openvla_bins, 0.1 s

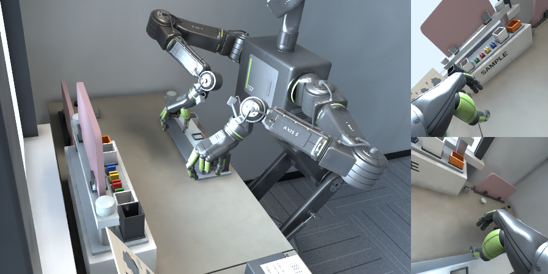R -108 -32 1435, -11 84 54, -99 -15 5, 48, tips 15 18 124, 24 82 125, 6 79 125, -10 40 66, -22 39 59. L 3 97 1101, -10 85 52, 95 -8 32, 51, tips 15 -14 124, 24 -80 125, 6 -80 125, -10 -41 66, -21 -39 60. Base. Camera 879, 10 -84 -53

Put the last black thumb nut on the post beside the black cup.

110 120 139 129 128 128 113 128 129 128 128 128 128 128 128 128 128 128 128 128 128 128 128 128 128 128 128 128 136 128 128 128 128 128 128 128 128 128 128 128 128 128 128 128 128 128 128
